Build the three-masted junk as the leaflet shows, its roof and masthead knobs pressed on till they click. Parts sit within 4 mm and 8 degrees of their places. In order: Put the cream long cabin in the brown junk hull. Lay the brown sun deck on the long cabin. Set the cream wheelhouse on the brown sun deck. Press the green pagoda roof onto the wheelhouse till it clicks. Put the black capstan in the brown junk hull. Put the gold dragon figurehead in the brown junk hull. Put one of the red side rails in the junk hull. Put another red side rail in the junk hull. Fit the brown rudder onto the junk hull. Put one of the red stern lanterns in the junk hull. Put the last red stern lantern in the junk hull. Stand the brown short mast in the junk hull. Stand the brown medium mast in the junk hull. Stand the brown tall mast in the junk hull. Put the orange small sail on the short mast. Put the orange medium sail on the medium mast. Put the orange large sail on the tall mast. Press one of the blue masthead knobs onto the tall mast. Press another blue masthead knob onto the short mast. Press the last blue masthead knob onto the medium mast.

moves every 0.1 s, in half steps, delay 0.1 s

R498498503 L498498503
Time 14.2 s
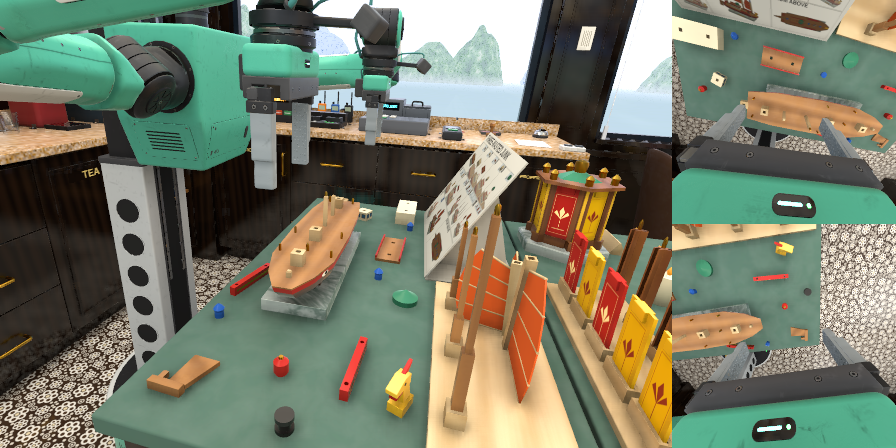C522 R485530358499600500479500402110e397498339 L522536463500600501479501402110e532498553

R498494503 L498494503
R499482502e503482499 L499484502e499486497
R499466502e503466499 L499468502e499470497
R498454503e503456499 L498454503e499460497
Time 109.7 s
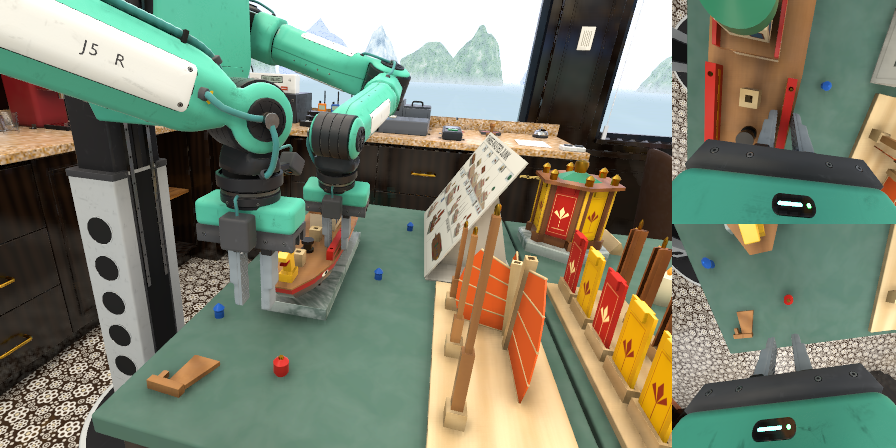C522 R476569350500600500597500478023e405477302 L503580419504598521597501477022e529507494

hold
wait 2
R490502501 L501492503
R478506501500500500540 L501478503
R460512501501502498540 L499452502
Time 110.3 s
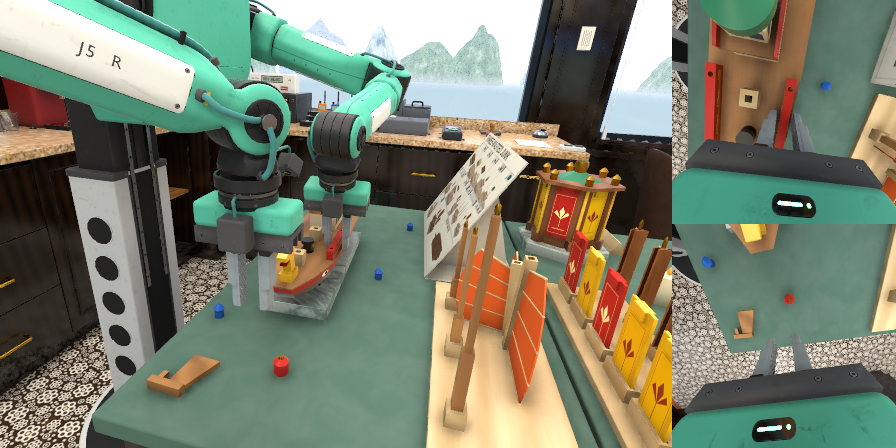C522 R475569350500600500597500478025e405477302 L503579419504598521597501477023e529507495

R439520500501504498539 L496430502
R418534499500504500500 L496408502
R409546498500506500500 L498394503
R414558498500506500500 L501394503
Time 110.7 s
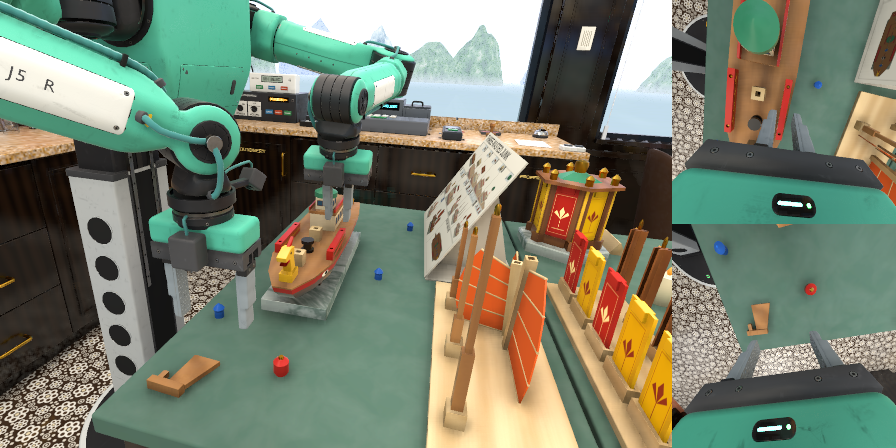C522 R461575349500600501597500475074e392480303 L503562419504598520597500477023e531500495

R426564498499506502500 L502406501500498500500e511422497
R445562501499504502500 L508424503499492509500e510434506
R467556500500504500500 L518440504499486521500
R485544502 L539456505498478537500
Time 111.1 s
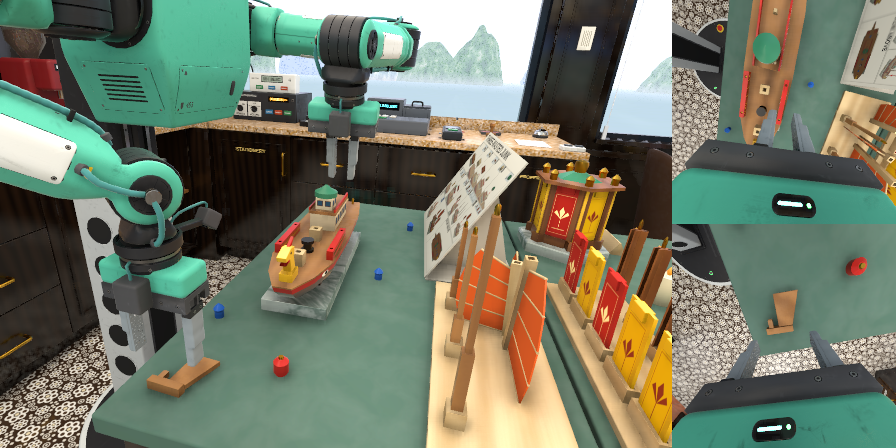C522 R447589349500600501596500471074e383482305 L504544419499598520598504481023e534486496

R493530503 L555466506495470549500
R498520503 L565476505491462556500
R499514502 L569480503487460558500
R499508502 L567484502484462556500
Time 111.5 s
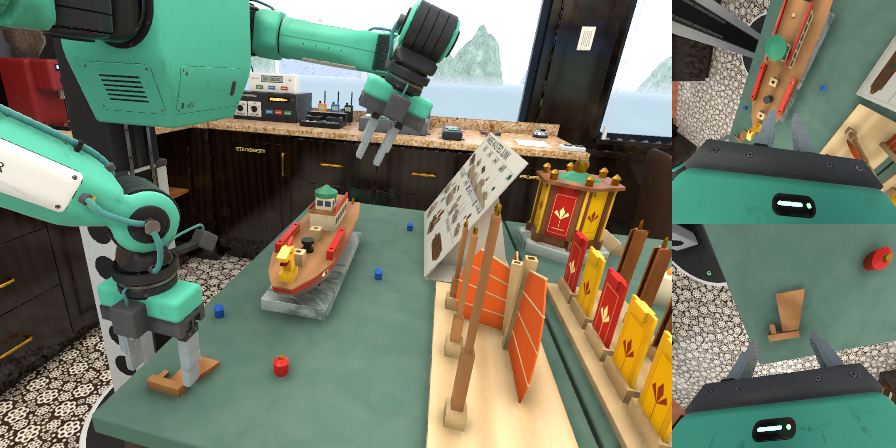C522 R446595349500600501596500471074e387483304 L517537419460591511592540503023e535491505

L566488501483466550500
L560492502485470540500
L551494501486478529500
L537496502489486517500
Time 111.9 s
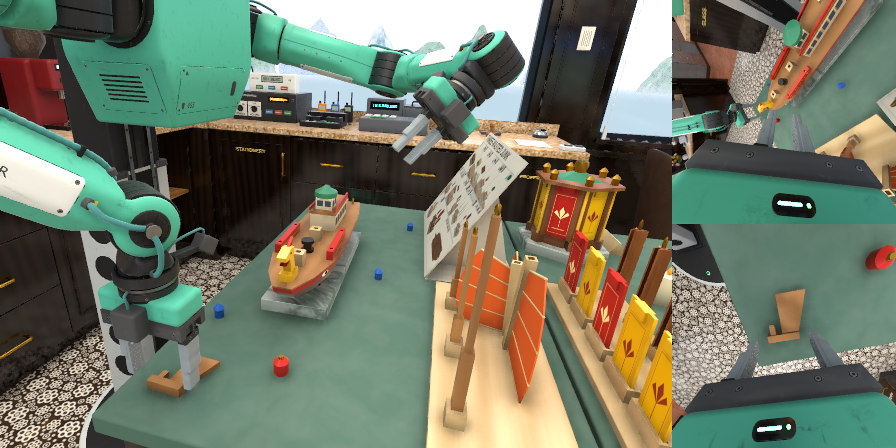C522 R446596349500600501596500471074e388483304 L531535419432572488570569517023e535501512

L522498502495492508500
L509498501498496503500
hold
L498498503
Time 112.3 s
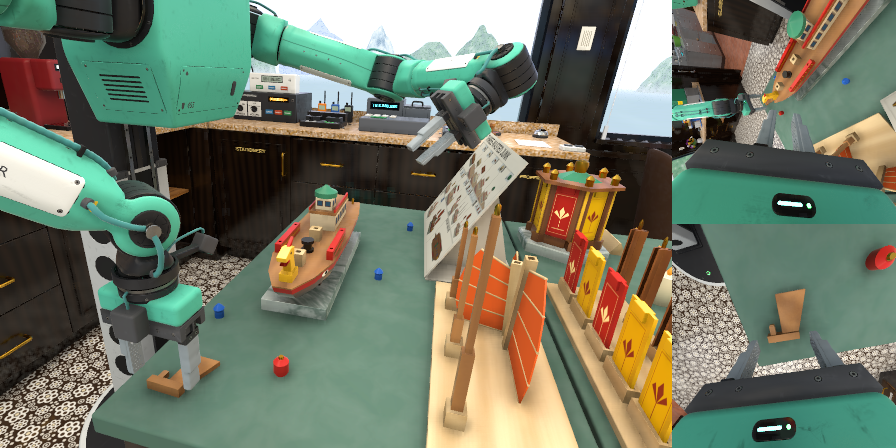C522 R446596349500600501596500471074e388483304 L535535419428566481564575518023e534503513

hold
hold
R497506501500502500500
R497514501
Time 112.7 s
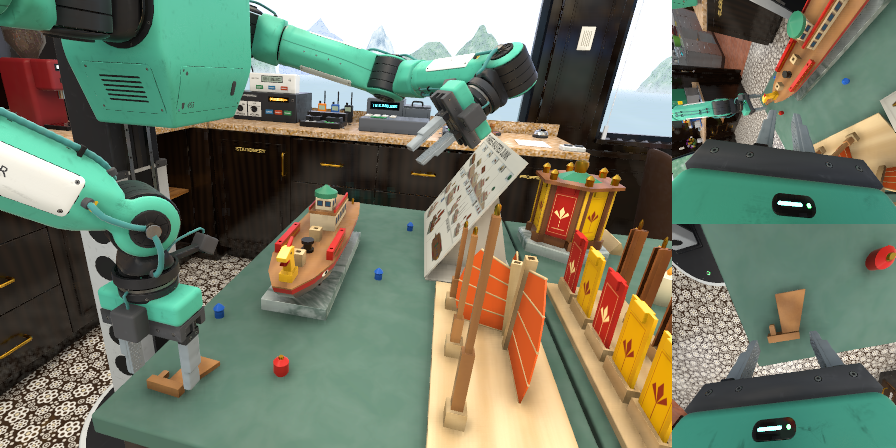C522 R446596349500600501596500471074e388483304 L535535419428567481564575518023e534503513

R497522501
R500526500e519514500
R500520500
R496512502
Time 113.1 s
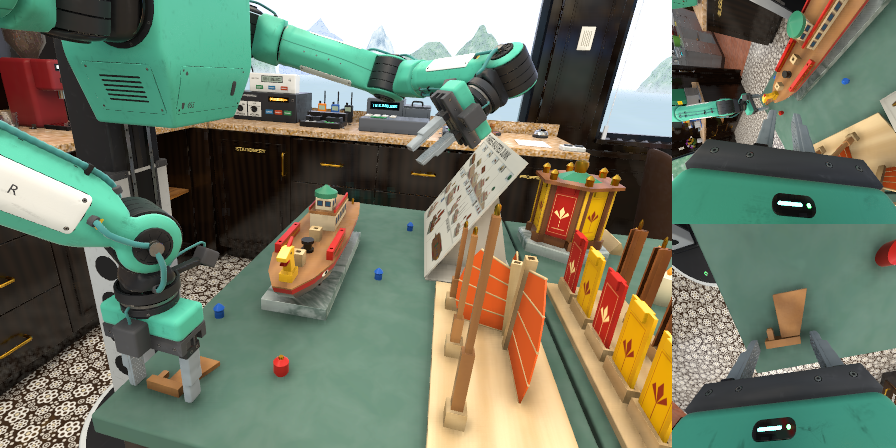C522 R446602349500600501595501470074e391485303 L535535419428567481564574518023e534503513

R499504502
hold
hold
R499502502501500498460
R499502502501500498460
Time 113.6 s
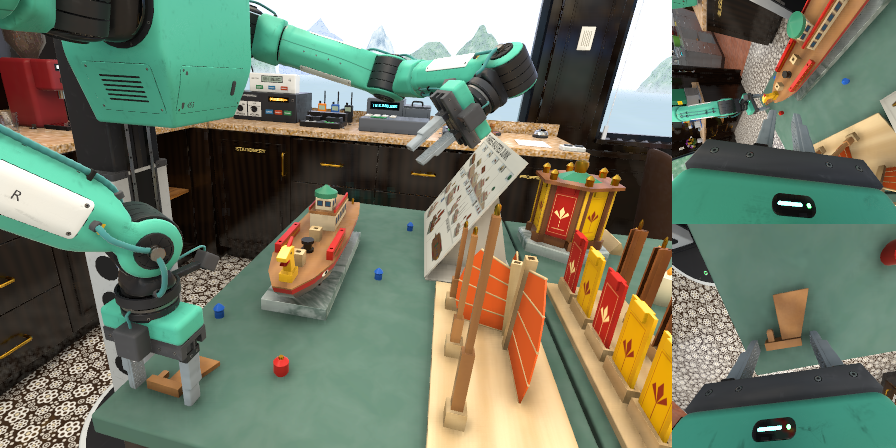C522 R446602349500600501595501470074e392486303 L535535419428567481564574518023e534503513

R499502502500500500460
R502502501500500500460
R502502501500500500490
R499502502500500500490
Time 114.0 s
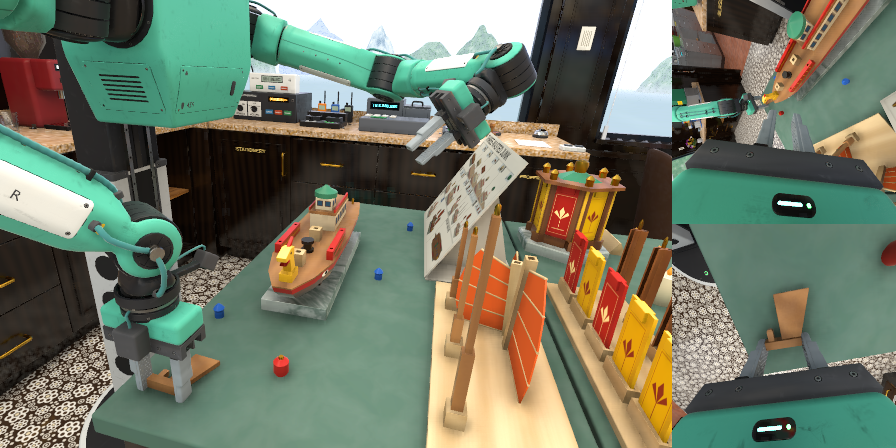C522 R446602349500600501595501470049e392486303 L535535419428567481564574518023e534503513

R499502502500500500490
hold
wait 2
R499492502 L499498502500500500515
R499478502
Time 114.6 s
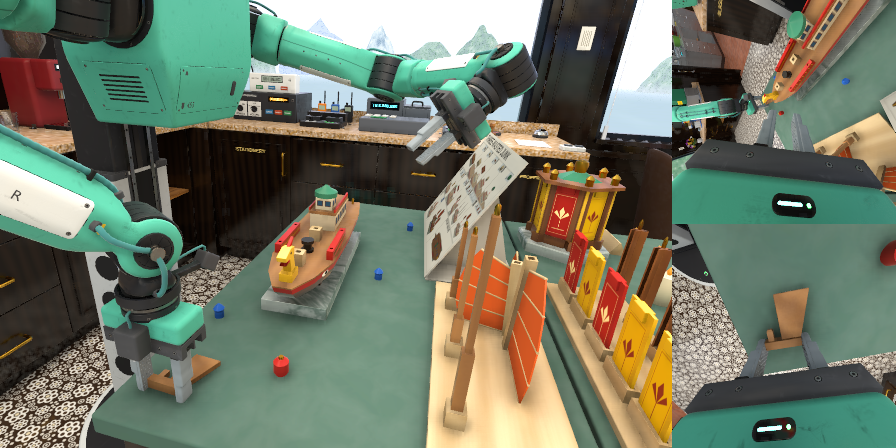C522 R446602349500600501595501470049e392486303 L535535419428567481564574518023e534503513

R499452502500498500500
R501430503497492501500
R513414510493478500500
R530404516487464501500
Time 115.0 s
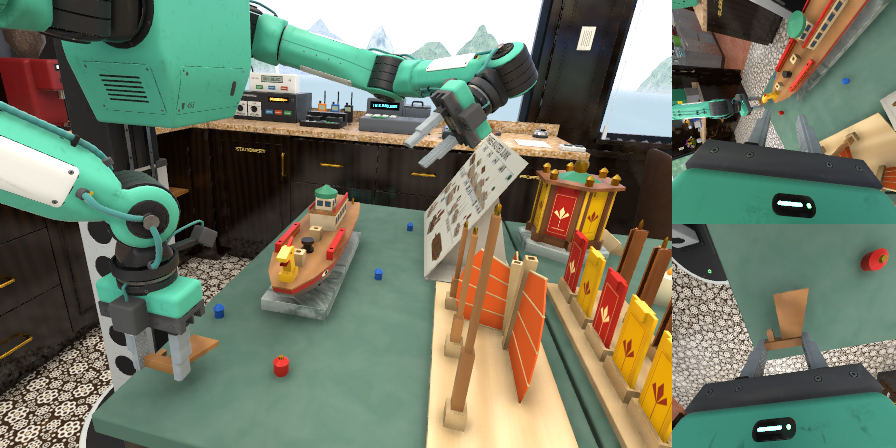C522 R446591349500600500597500474049e385483304 L535535419428567481564574518038e534503513

R553408521485452502500
R575416523482442503500
R591424524479436499500
R598432524477434495500
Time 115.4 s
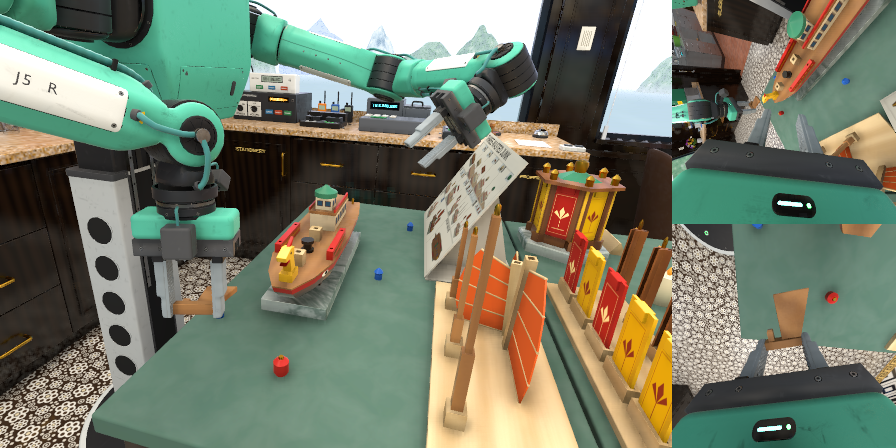C522 R459572353501599489599500512049e391483303 L535535419428567481564575518038e534503513

R601438527478430491500
R602442533479428489500
R600446544481428486500e595482507
R597450556482428484500
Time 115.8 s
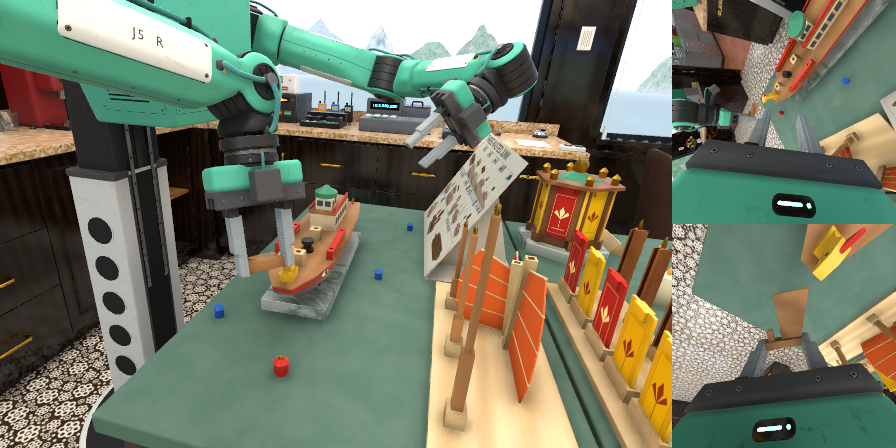C522 R482560359517596477580500560049e412482302 L535535419428567482564574518038e534503513

R587454573486428482500
R574458589488428481500
R561464602492430479500
R552468613495432478500
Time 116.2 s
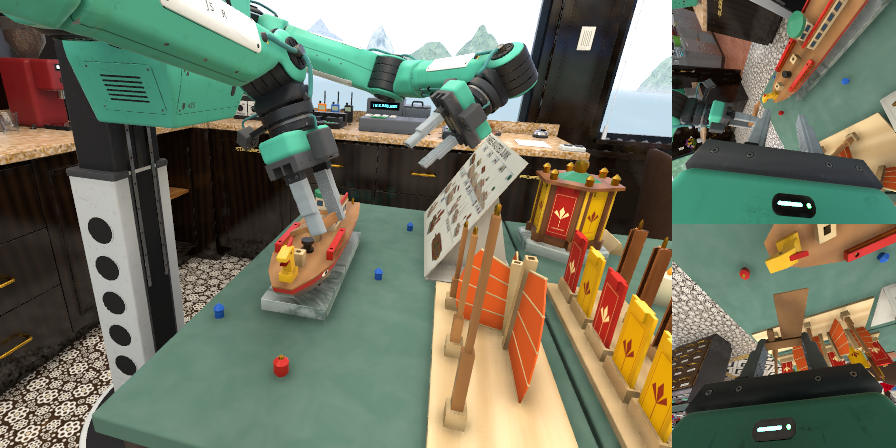C522 R500551375540590483537500593049e431479305 L535535419428567481564575518038e534503513

R542474618497436479500e575492528
R536482619500442481500 L496500502
R532492607502452485500 L490506501
R529502589503462488500 L482514498
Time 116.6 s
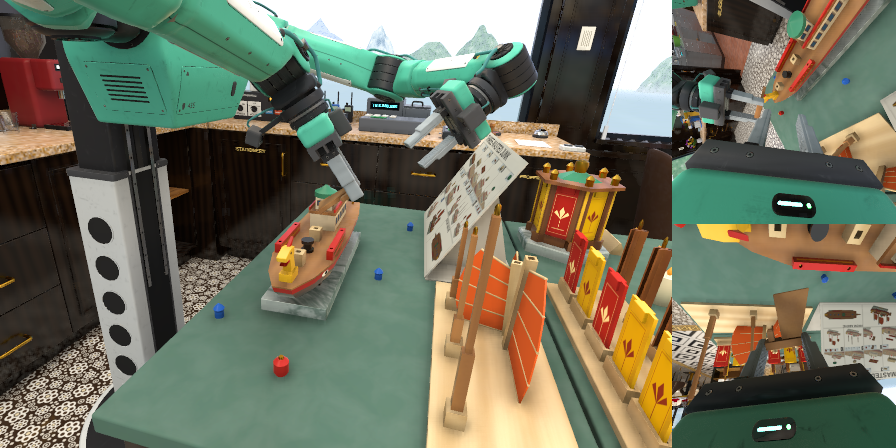C522 R509546399556583504493500600049e447477311 L535535419428567481564574518038e534503513

R526516561504472490500 L466528493
R516528538503482492500 L451540491
R507532516502492497500 L447542490
R500528507 L453538489499500497500
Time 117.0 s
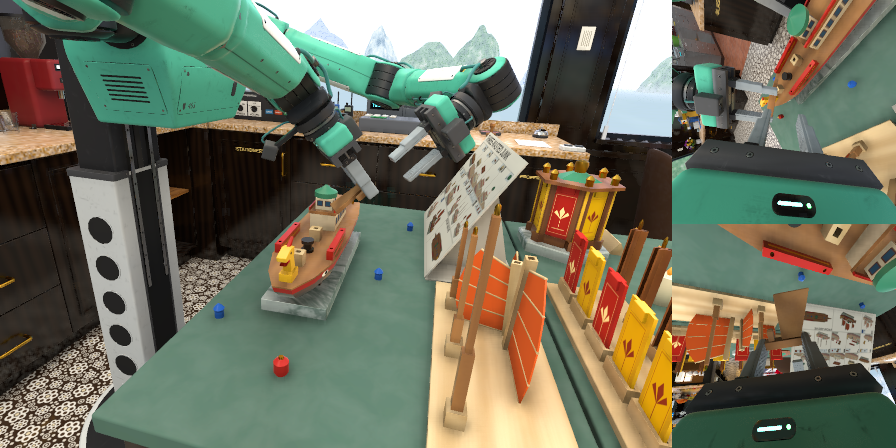C522 R514550411560579516474500597049e456481316 L527542417428567482564574518038e533507514

R499520502 L460532492
R499516502500500500500 L468526494
L476520497
R496502502 L482514498
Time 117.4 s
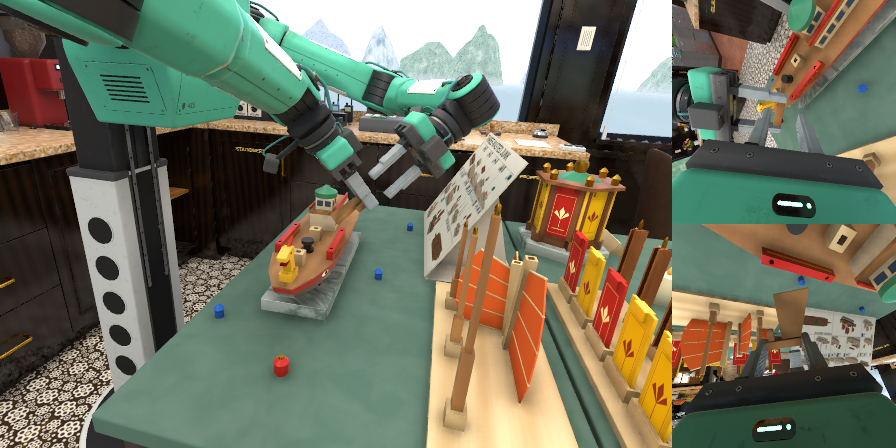C522 R515555411559579516474499597049e457484317 L519549415429568482565574517038e532512514

L490506501
hold
R499498502
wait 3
L491500499
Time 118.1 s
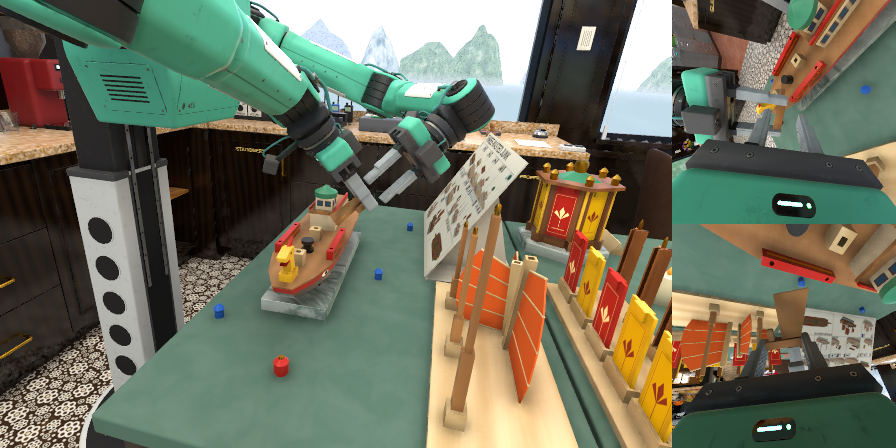C522 R514555411559579516474499597049e456485317 L518550415429568481565574517038e531514514

L484504495500502500500
L479506492
L476508490498500499500
L475512491
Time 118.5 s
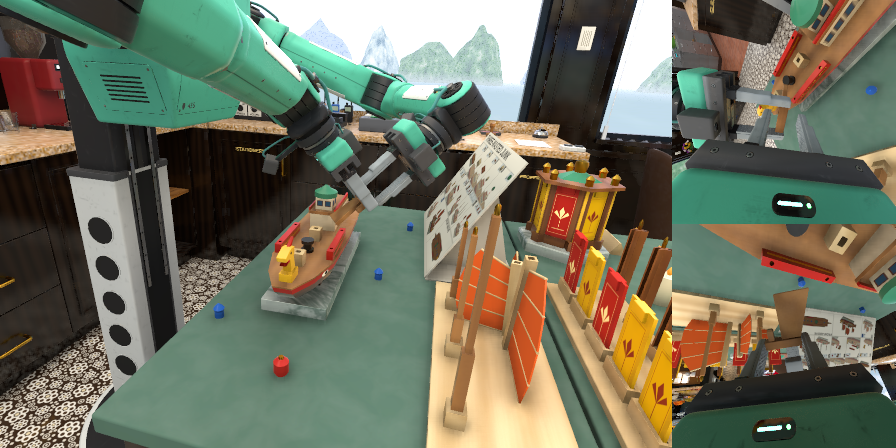C522 R514555411559579516474499597049e456485317 L515552413428568482565574517038e531514513

L477516495
L484512499
L488508500
hold
